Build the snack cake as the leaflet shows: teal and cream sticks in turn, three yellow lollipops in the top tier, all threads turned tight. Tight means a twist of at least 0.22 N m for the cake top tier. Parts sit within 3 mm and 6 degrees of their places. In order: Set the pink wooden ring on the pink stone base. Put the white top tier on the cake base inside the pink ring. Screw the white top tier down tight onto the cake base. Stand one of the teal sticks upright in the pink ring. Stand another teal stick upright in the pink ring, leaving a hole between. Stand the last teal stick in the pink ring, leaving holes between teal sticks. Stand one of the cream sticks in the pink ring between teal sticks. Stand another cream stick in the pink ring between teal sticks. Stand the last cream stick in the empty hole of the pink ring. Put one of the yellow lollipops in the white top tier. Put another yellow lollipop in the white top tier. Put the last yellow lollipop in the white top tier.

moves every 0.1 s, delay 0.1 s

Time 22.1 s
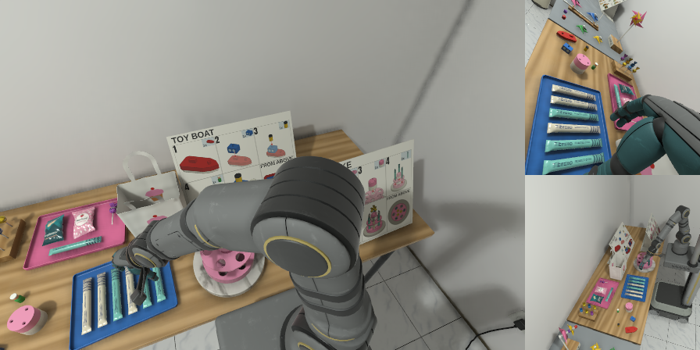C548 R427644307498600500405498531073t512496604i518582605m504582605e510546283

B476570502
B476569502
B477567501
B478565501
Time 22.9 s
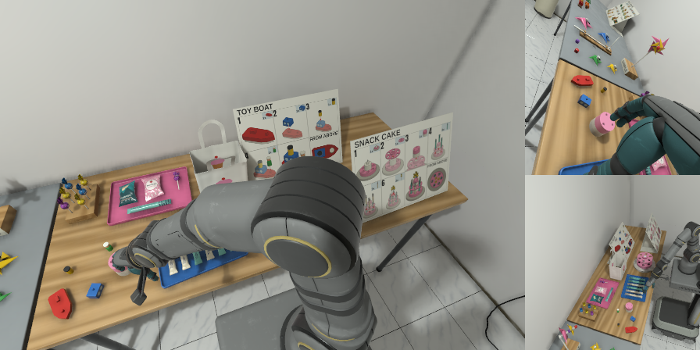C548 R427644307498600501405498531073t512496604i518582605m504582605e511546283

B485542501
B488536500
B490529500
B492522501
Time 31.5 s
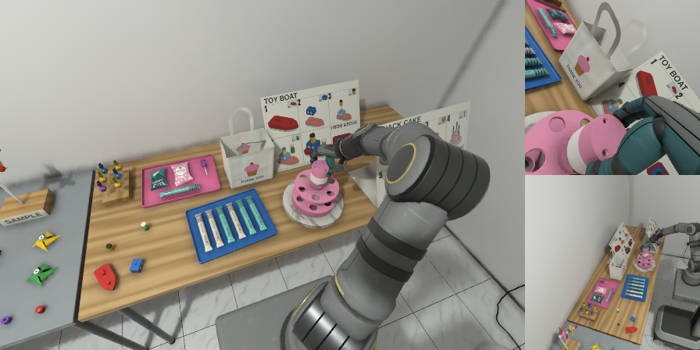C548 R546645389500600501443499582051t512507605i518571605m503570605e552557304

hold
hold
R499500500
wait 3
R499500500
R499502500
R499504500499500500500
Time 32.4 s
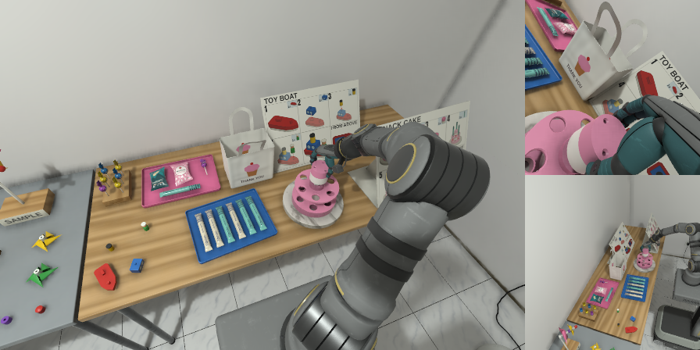C548 R546645389500600501443499582051t512507605i517571605m503570605e552557304

R500506500
R500507501
R500507501
R500507500
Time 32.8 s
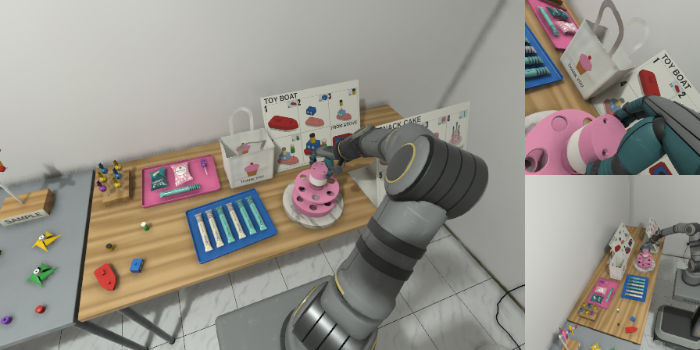C548 R545646389500600500443500582051t513507605i517571605m503570605e553558305

R500507500
R500507500
R500506500
hold
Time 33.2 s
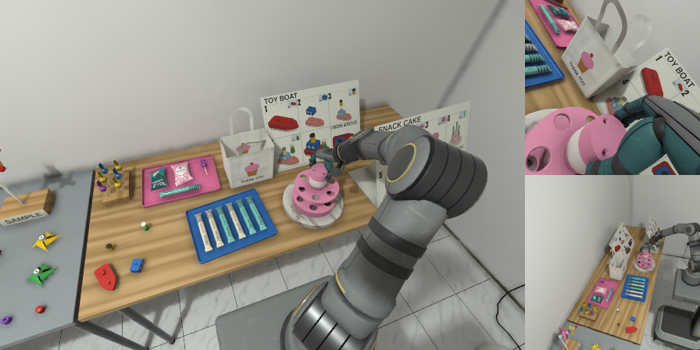C548 R545649389500600500443500582051t512507605i517571605m503570605e553559305

hold
R500500501
hold
hold
R499500500
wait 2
R499500500500521500500t501524497
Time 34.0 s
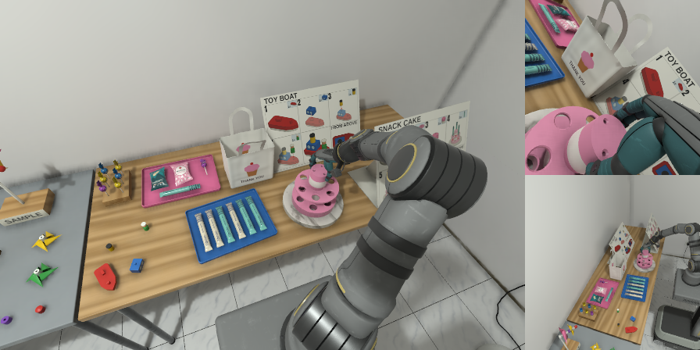C548 R545649389500600500443500582051t512507605i517571605m503570605e553559306

R499501500500541500500t501525496i500484498m501492498
R499501500500550500500
R500501500500547500500
R500501500500542500500
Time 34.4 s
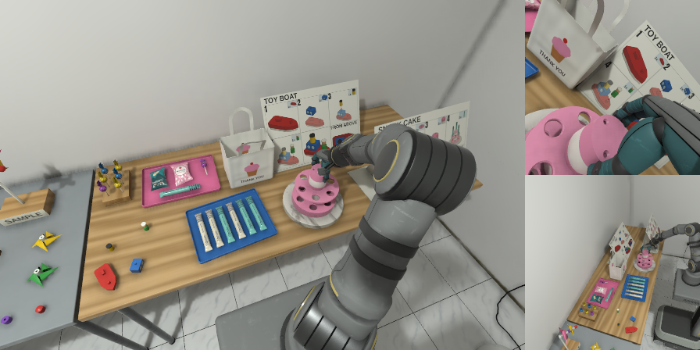C548 R545649390500600499477501597051t510507604i518571605m504570605e547555304

R500501500500539500500e447493505
R499501500500537500500
R499501501500536500500e438503508
R499500501500536499500t505524496i498484498m500492499
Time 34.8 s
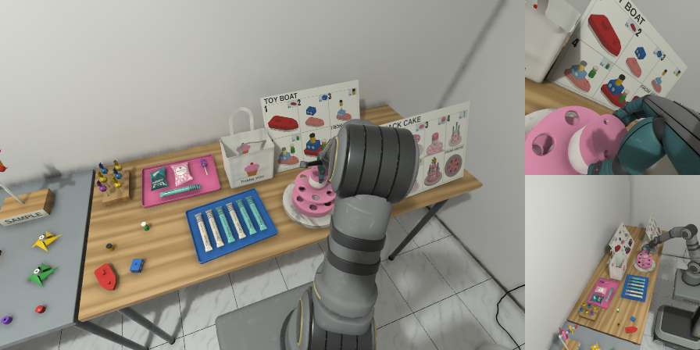C548 R546649389499600499520501598051t510507604i518571605m504571605e531552305

R499501501500539499500e431517509
R500501501500547499500
R500500501500556498500
R499499502500564498500
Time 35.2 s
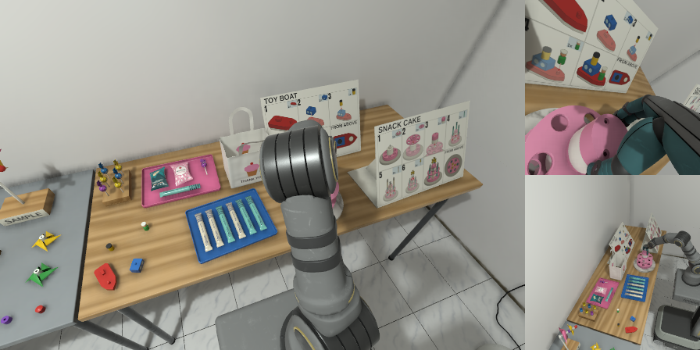C548 R546649389498600499561502580051t512507604i517571605m503570605e511555308

R499498502500568497500
R499499503501570498500
R499499502500570498500
R499499502500570498500
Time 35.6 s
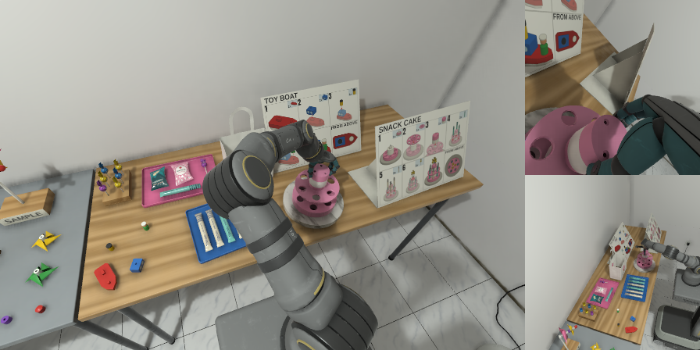C548 R546649389499600500598501518051t511507604i517571605m503570605e490573314

R499500502500570499500
R500500502500570499500
R500499501500565499500
R500499501499547500500
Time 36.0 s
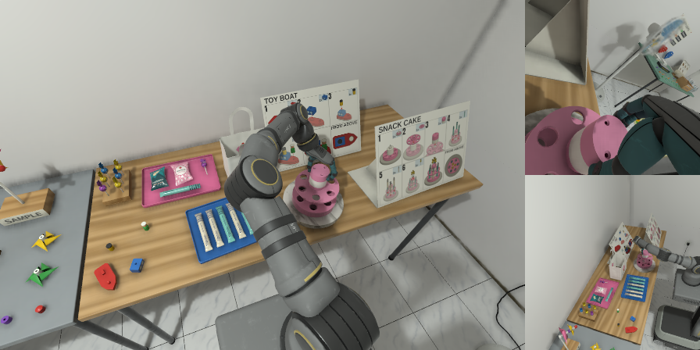C548 R546649389500600501583501445051t510508604i517571605m503571605e495588327

Rt507524497m501491499
hold
hold
hold
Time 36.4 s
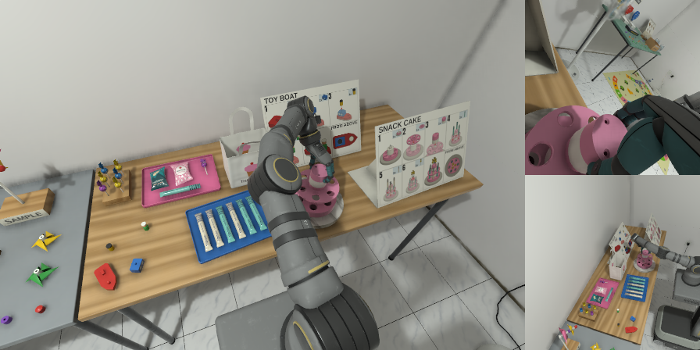C548 R545649389500600500562500422051t512508604i517572605m503571605e505594333

R500500500
hold
hold
R501500501
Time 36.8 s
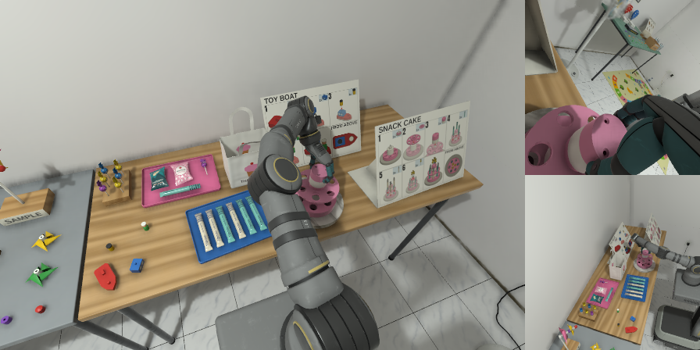C548 R545649389500600500562500422051t513508604i517572605m503571605e505594333

hold
R500500500
Rt502524496
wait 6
R501500501t500518498i500487499m500493499
R502500502t500506500i500496500m500498500
R502500503500499500500t500499500i500501500m500501500
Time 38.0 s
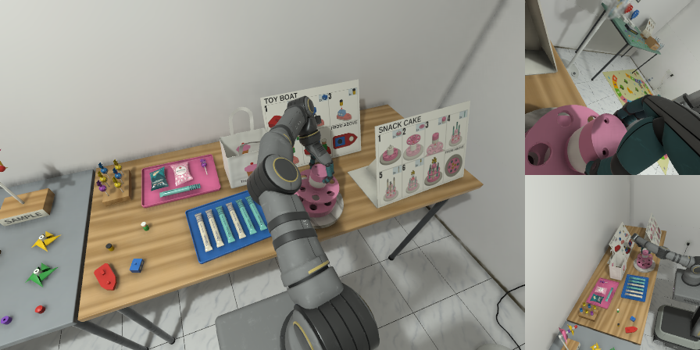C548 R545649389500600500562500421051t513508604i517572605m503571605e505594333

R502500503500495500500t501499500i500501500
R501500503500477500500t501498500i500502500m501502500
R500499502500456500500t501498500i500502500m501502500
R499499501500440500500t500494500i500505500m500505500
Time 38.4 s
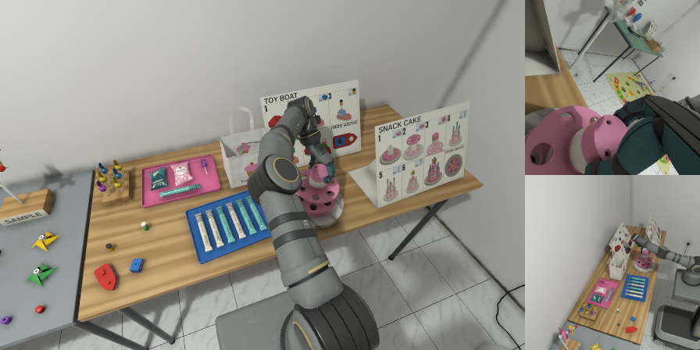C548 R545649390499600500567500426056t513506604i517575605m503574605e504593333

R499499499500432499500t500495500m500504500
R500499498500429499500t500497500i500502500m500504500
R500499498500428499500i500499500m500500499
R500500498500428499500m500499500
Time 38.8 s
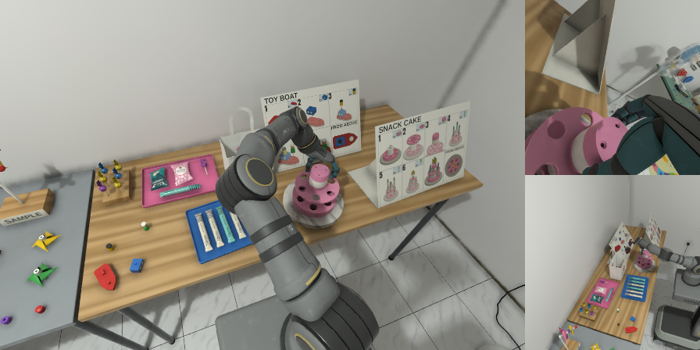C548 R546649390499600500599501485065t513501605i517579605m503578606e491582321

R500501499500429499500
R500502498500430500500
R499502499500432500500
R499499500501440500500
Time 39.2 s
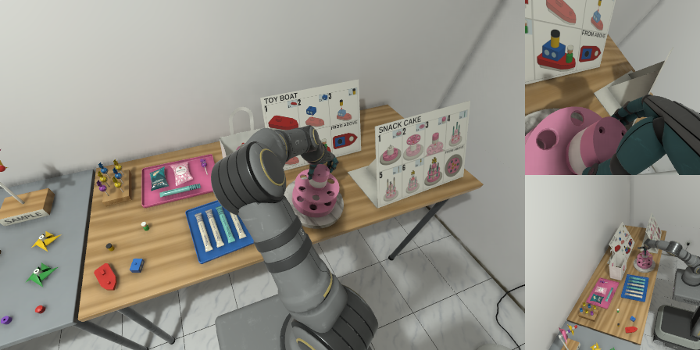C548 R546650390499600498581502559064t513501604i517578605m503578605e497564311

R499495501502450500500t499501500e578470486
R499493502503459500500e570482487
R500494502502463500500e565490488
R500496502502463500500e564497489
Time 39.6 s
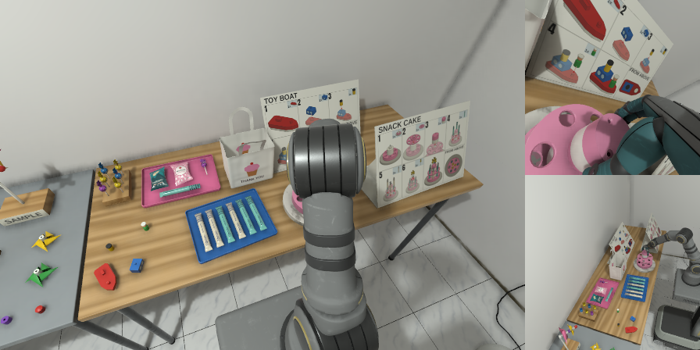C548 R545650389500600498534502594064t513501604i517578605m503578605e521553307

R501496502501461501500e560503491
R500496502501459501500
R500496502501454502500
R500496502501446502500
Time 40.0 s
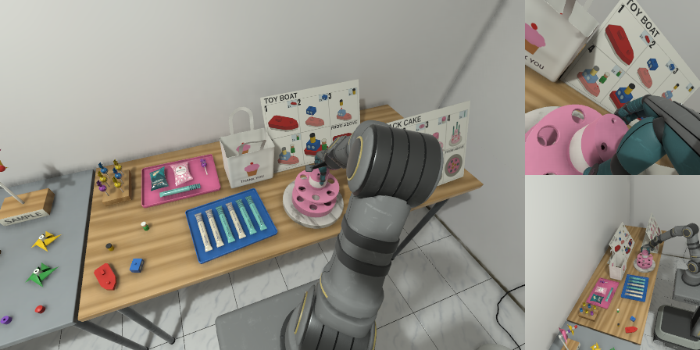C548 R545650389501600498492502600063t512501604i517578605m503578605e540553305

R500497502501437502500
R501497501501432502500
R501498500500429502500
R502499500500429502500
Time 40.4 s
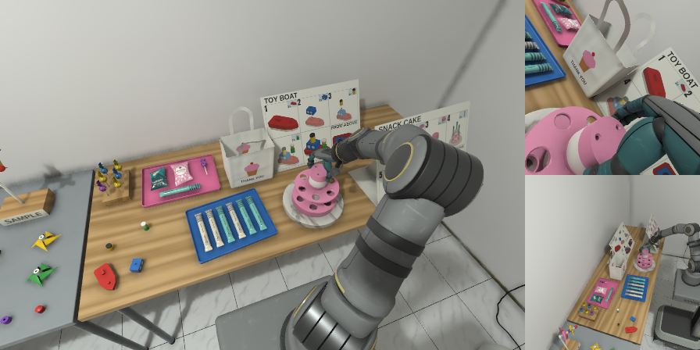C548 R545649390501600499434501575063t512501604i517578605m503578605e554560307

R502500499499429501500
R502501499499429501500
R501501499499439501500t500505500i501494500m500495500
R501501499499460500500
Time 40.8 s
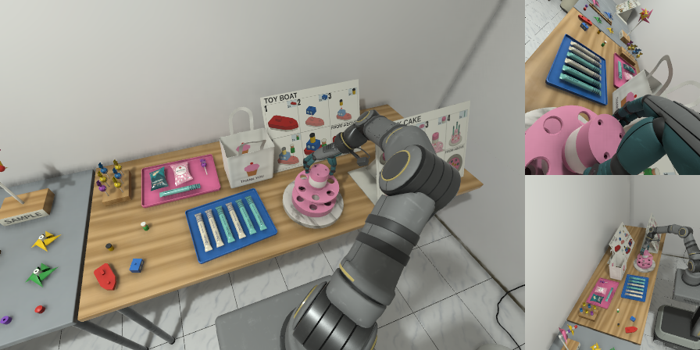C548 R545648390500600501400500507063t512502604i517578605m503578605e560575319

Rt500505500i500494500m500495500
Rt500505500i500499500m500495500
R501500499499499500500m500495500
Rt500502500i500497500m500499499
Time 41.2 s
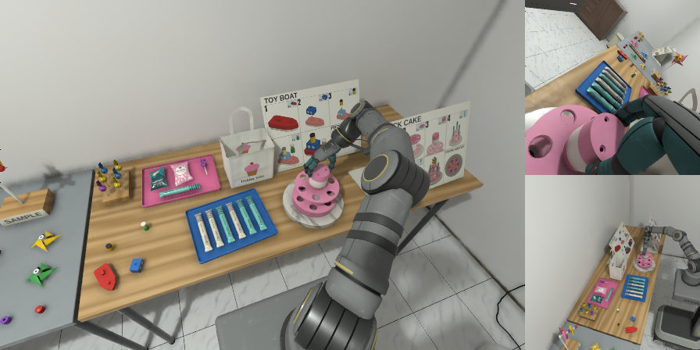C548 R545649390500600500404500472054t512506604i518574605m503572606e558583325

R500500499500511500500t501511499i500490500m500497499
R500500500500531500500t502520498i500485500m501494499
R500499500500551500500t502524497i500483499m501492499
R500499500500564500500t502525496i499482498m500491499
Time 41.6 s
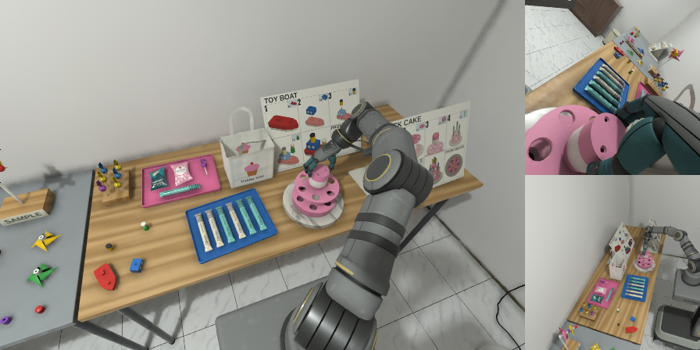C548 R545649390500600500402500483052t512507604i518573605m503571605e559581323

R500499499500569500500
R500500499500571500500t503525496
R499500499500571500500i499484498
R499500499500571500500
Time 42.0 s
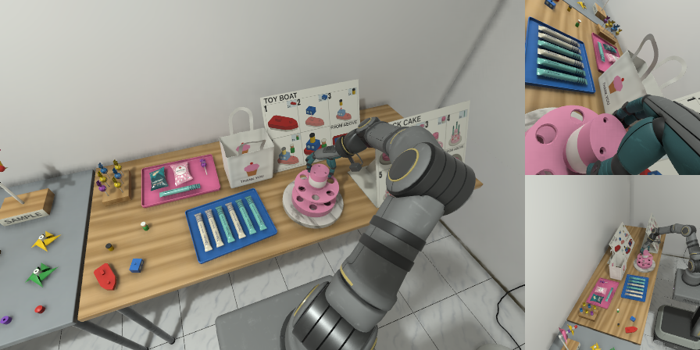C548 R545649390500600500415501552050t511507604i518571605m503569605e558566311

R499500499500567500500
R499500500500558500500
R498500500500549500500
R498500500501544500500t506526496m501494499
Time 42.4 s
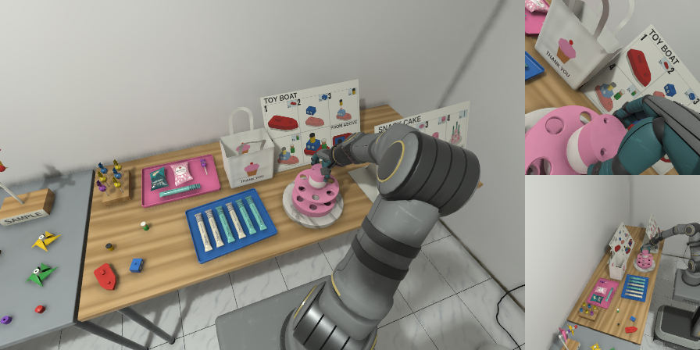C548 R546649390500600499472501596050t510507604i518571605m503569605e547555304

R498500501501540500500
R497500501500537500500e439499508
R497500502500535499500
R497500502500535499500e435510509
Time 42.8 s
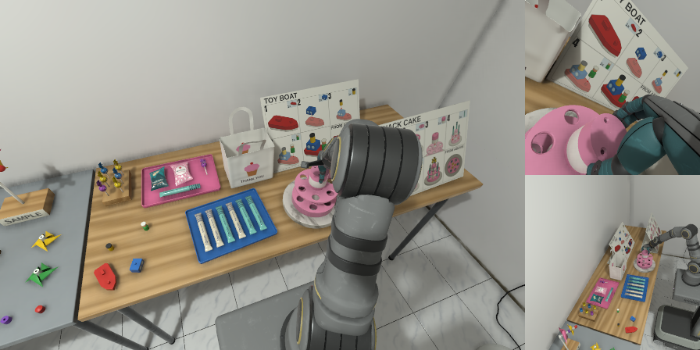C548 R546649389499600499519501598050t511507604i518571605m503569605e530552305

R497501502499543499500
R498500503499554498500e414538513
R498499503500564498500
R497498504500568497500
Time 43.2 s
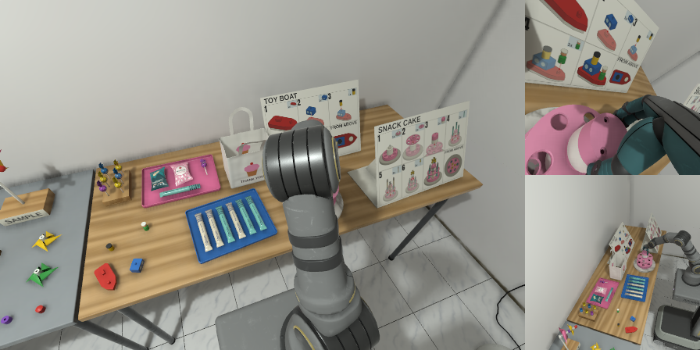C548 R546650389497600498560503580050t512507604i518571605m503569605e508557309

R497498504501570497500
R497498505500571497500
R498499504499571497500t507526496i498485498
R499499504499571498500
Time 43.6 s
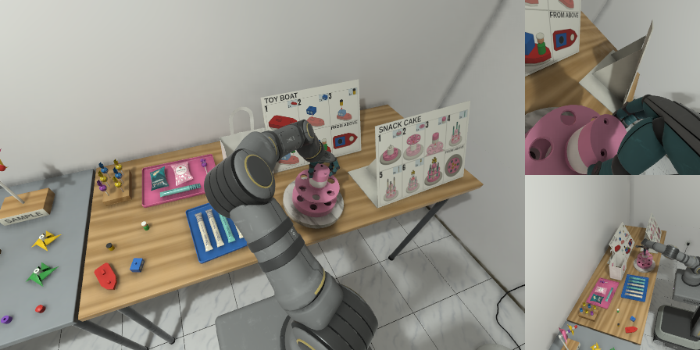C548 R546649389498600500599502516051t510507604i518570605m503569605e490575316

R499499504499570498500t510526496
R499499503499569499500
R499499502498553499500
R500499502498532500500
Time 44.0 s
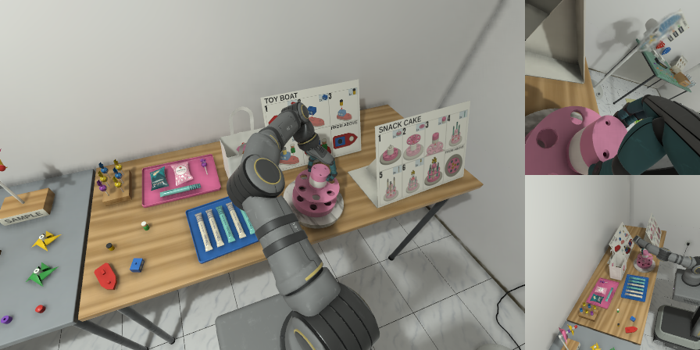C548 R546649390500600501581501441051t510508604i516572605m502571605e498590329

hold
hold
hold
hold
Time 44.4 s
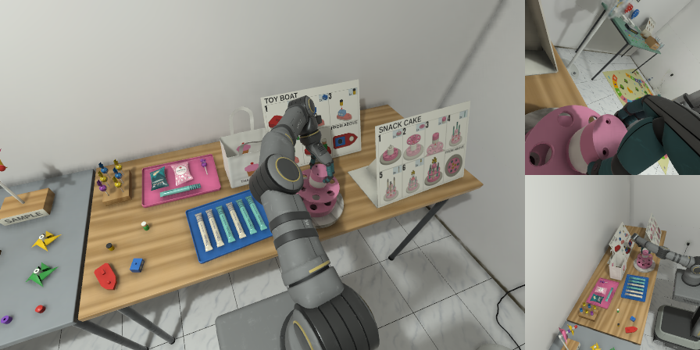C548 R545649390499600500561500421051t512508604i516572605m502571605e506594334

R501500501500500500500
hold
hold
hold
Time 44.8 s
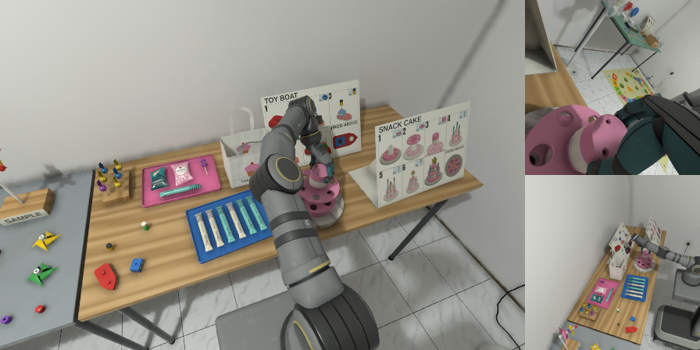C548 R545649389499600501561501421051t512508604i516572605m503571605e506594334

R501499502499499499500t505517498i500488499m501493499
R501499502499498499500t501505500i500496500m500498500
R501499502499497499500t500499500i500501500m500501500
R501499502499494499500t500499500i500501500m500501500
R500499502499476500500t501498500i500502500m500502500
R499499501500456500500t501498500i500502500m500502500
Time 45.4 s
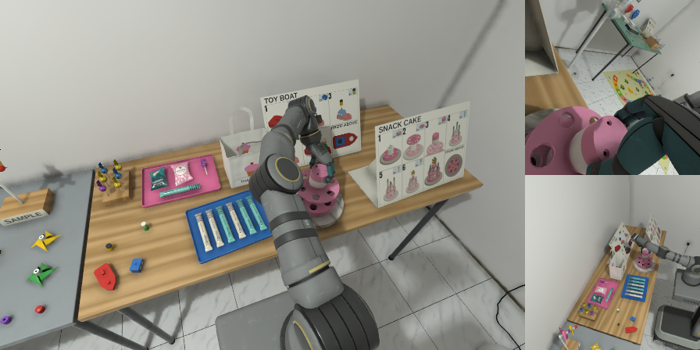C548 R546649390500600500563500422055t511506604i516574605m502573605e506594333

R499499500500440500500t501493500i500506500m501506500
R499499499500432499500t500495500i501505500m501506500
R499499498499429499500t500497500i502502500m501504500
R499500498499428499500i502498501m501499500
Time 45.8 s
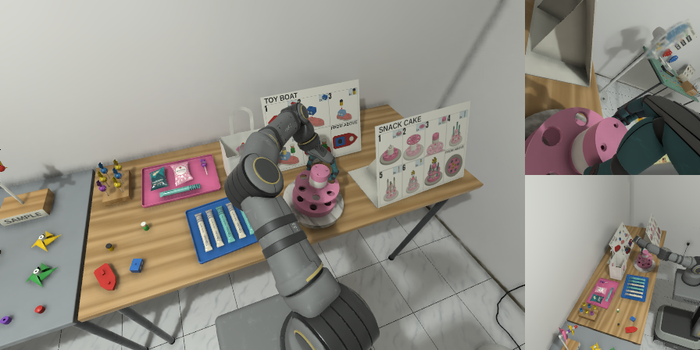C548 R546649390499600501594501465065t512501604i516579605m503579606e494585324

R499500499499428499500
R499501499500428499500i500498500
R499502499500429499500t501501500
R499502499501432500500
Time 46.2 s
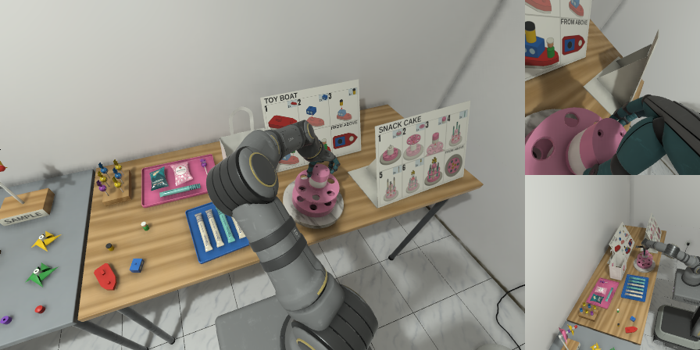C548 R546649390499600499591501542064t512501604i518577606m504578606e493569313

R499499500501441500500
R499495501502451500500e577471486
R499493502502458500500e569482487
R499494502502462500500
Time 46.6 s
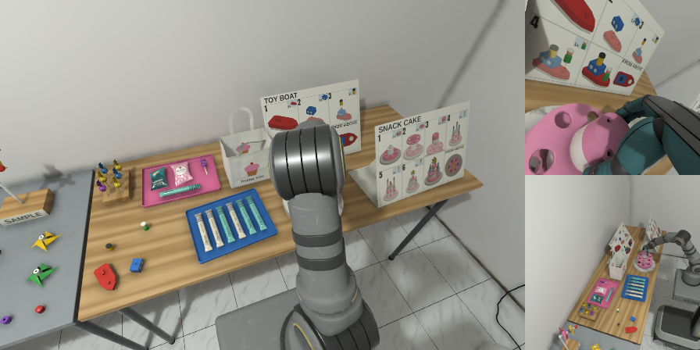C548 R545650389499600498544502590063t513502604i517577605m504578606e516554308

R500495502501462500500
R501495502501461500500e560503491
R501495502501460501500e554508493
R500496502501454502500e551513497
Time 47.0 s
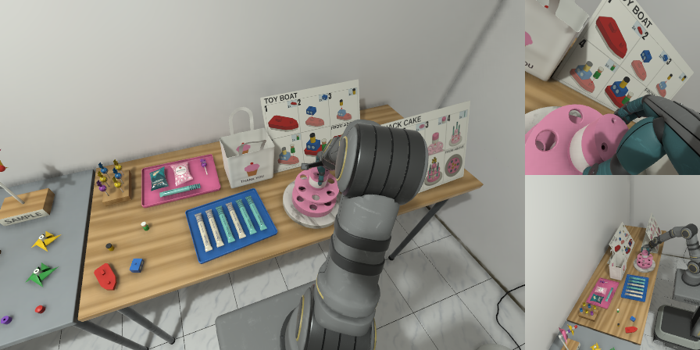C548 R545650389501600498504502600063t513502604i517577605m504578606e536552305

R499497503501445502500
R500497502501437502500
R500498502501432502500
R501498501501429502500
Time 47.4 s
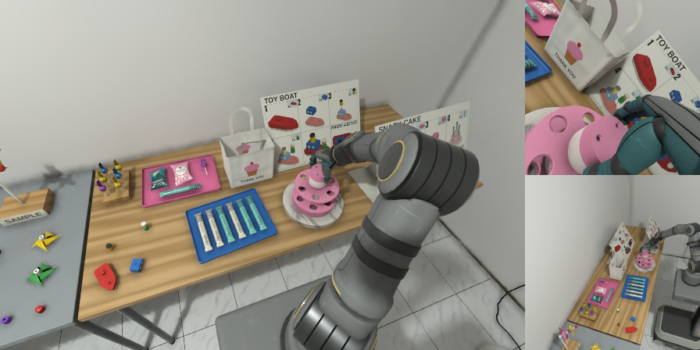C548 R545649390502600499450502587063t513502604i517577605m504578606e551557305

R502499500500429502500
R502500500500429501500
R502500499499429501500
R501501499499439501500t500505500i500494500m500495500
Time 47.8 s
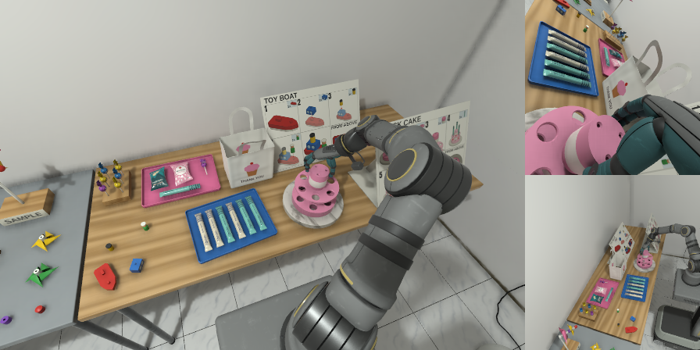C548 R545649390501600501404500527063t513502604i517577605m504578606e560571315

R501501499498460500500
R501500499499480500500t500505500i500494500m500495500
R501500499t500505500i501500500m500495500
Rt499500500m500495499
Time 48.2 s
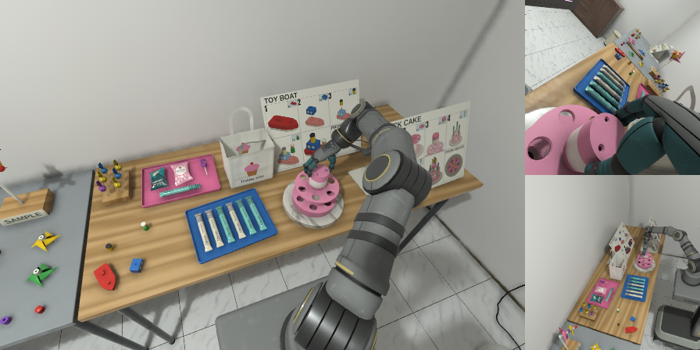C548 R545649390500600500403500474055t513505604i517573605m504573606e558583325

R501500499500501500500t500501500i500498500m500500499
R500500500500511500500t500509500i500492500m500498499
R500499500500531500500t501518498i499487499m500495499
R500499500500551500500t502525497i499483499m500491499
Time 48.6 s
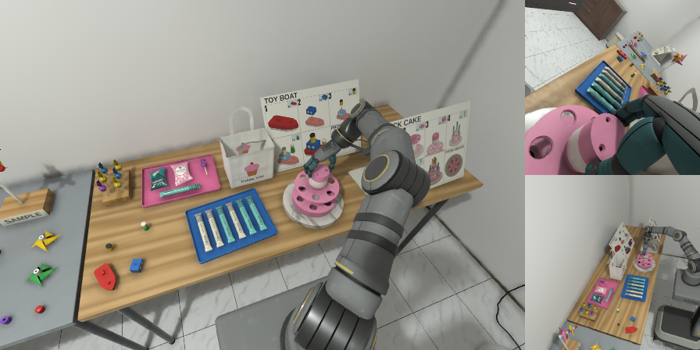C548 R545649390500600500403500475054t513507604i518573605m504572605e558583325

R500499500500564500500m500492499
R500499500500569500500t502525496i499483498m500492499
R500499500500570500500
R500499500500571500500i499484498
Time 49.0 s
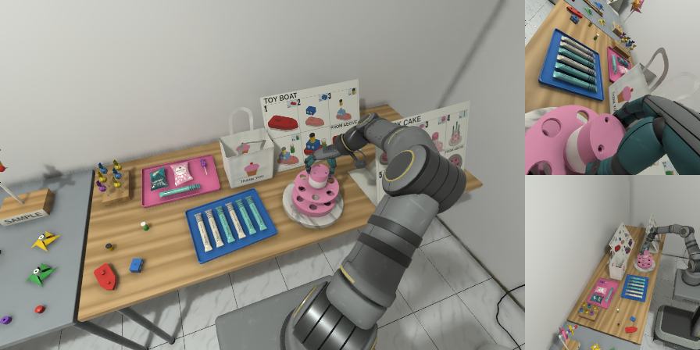C548 R545649390500600500406500535051t513507605i518571605m503569605e560569314

R499499500500571500500
R499500500500567500500
R499500500500558500500
R499500500501549500500
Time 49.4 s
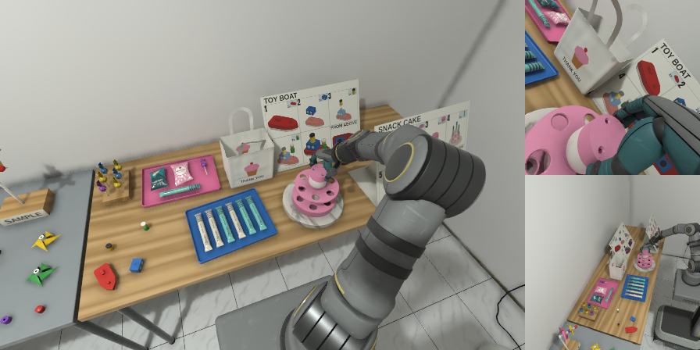C548 R545649390500600499458501591051t511507605i518571605m503569605e550557305

R499500501501543500500
R498500501501539500500t505526496
R498500501500536499500e439499508
R498500502500535499500
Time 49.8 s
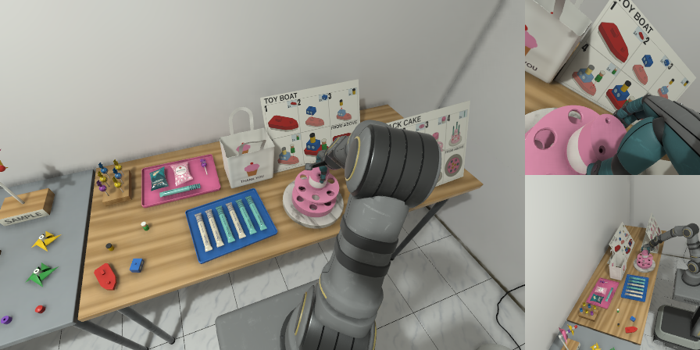C548 R546649389499600499509501600050t512507605i518571605m503569605e535552305

R498500502500535499500e436511509
R498501502499543499500
R498500503499554498500e414537513
R498498503499563497500
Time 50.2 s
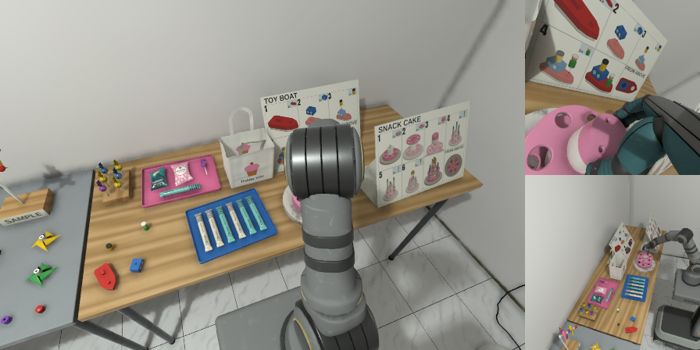C548 R546649389498600499548502588050t513507605i518571605m503569605e515554308

R497498504500568496500
R498498504501570496500
R498498504500571497500
R498498504500571498500
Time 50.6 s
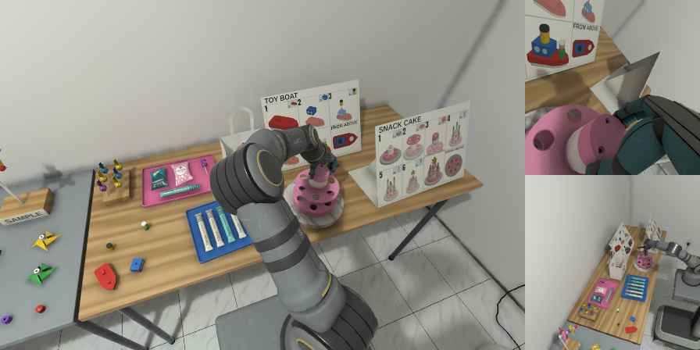C548 R546649389498600499594502534051t512506605i517570605m503569605e492570313

R499499504499571498500
R499499503499570498500t508526496
R499499503498569499500
R500499502498552499500t510527496
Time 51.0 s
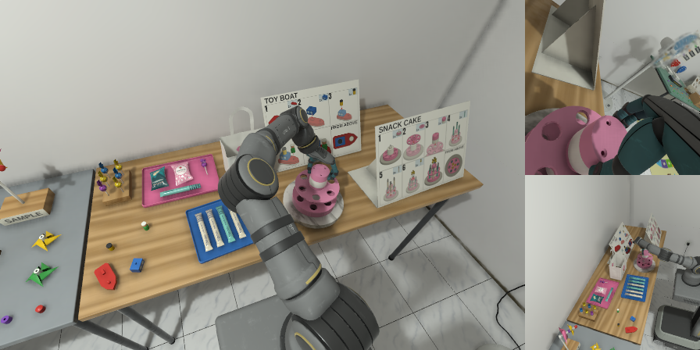C548 R546649389499600501590501457051t509507604i517571605m502570605e495587326

R500499502498531500500
hold
hold
Rt509525496i499482498
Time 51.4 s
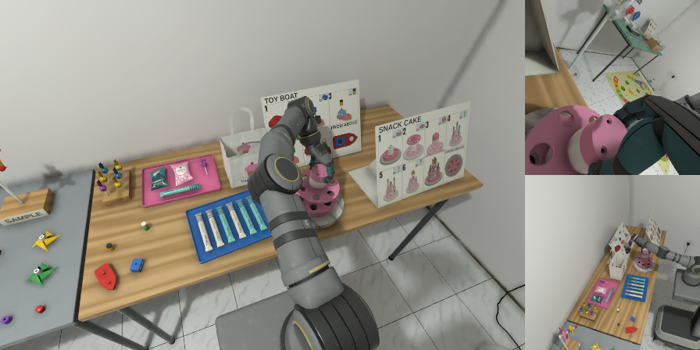C548 R545649389500600500562500422051t510508604i517572605m502571605e506593333

hold
R501500501500500500500
hold
hold
